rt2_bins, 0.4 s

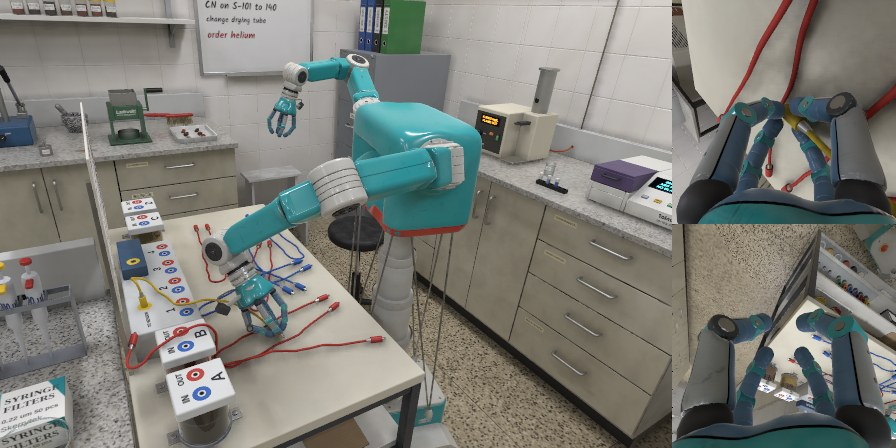R 331 -434 245, 29 0 -96, 0 100 0, 34, tips 0 -24 124, 24 0 123, 0 24 123, -24 0 123. L 447 399 27, -46 44 -77, 88 13 -46, 13, tips 0 16 120, 8 0 122, 0 -10 122, -20 0 123. Base. Camera 528 1143 649, -24 -87 -44, -97 24 4

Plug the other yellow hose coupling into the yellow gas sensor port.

0 128 128 128 128 128 128 186 128 128 128 128 128 128 128 128 128 128 128 128 131 118 156 128 128 128 184 128 132 130 136 128 129 128 122 129 127 128 128 128 128 128
